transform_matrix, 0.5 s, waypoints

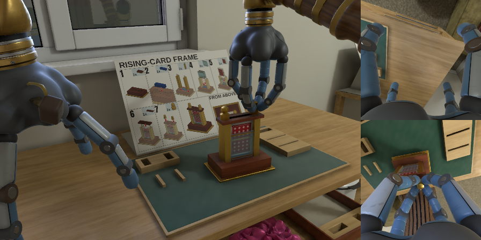R 602 -316 927, 0 0 -100, -92 -38 0, 12, tips 0 -16 178, 16 0 178, 0 15 178, -16 0 178. L 546 144 906, 1 -10 -100, -83 56 -7, 195, tips 0 110 179, 110 0 179, 0 -110 179, -110 0 179. Base. Camera 154 155 1127, 81 -47 -35, -52 -85 -5
right matrix: 0.380 -0.925 0.001 0.602 -0.925 -0.380 0.000 -0.316 0.001 -0.001 -1.000 0.927; gripper: 0.012; thumb: 0.000 -0.016 0.178; index: 0.016 0.000 0.178; middle: 0.000 0.015 0.178; ring: -0.016 0.000 0.178
left matrix: -0.560 -0.828 0.015 0.546 -0.825 0.556 -0.098 0.144 0.073 -0.067 -0.995 0.906; gripper: 0.195; thumb: 0.000 0.110 0.179; index: 0.110 0.000 0.179; middle: 0.000 -0.110 0.179; ring: -0.110 0.000 0.179
base: 0.000 0.000 0.000

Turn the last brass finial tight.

right matrix: 0.510 -0.860 -0.001 0.602 -0.860 -0.510 -0.002 -0.316 0.001 0.002 -1.000 0.928; gripper: 0.014; thumb: 0.000 -0.018 0.178; index: 0.017 0.000 0.178; middle: 0.000 0.017 0.178; ring: -0.017 0.000 0.178
left matrix: -0.560 -0.828 0.015 0.546 -0.825 0.556 -0.098 0.143 0.073 -0.067 -0.995 0.906
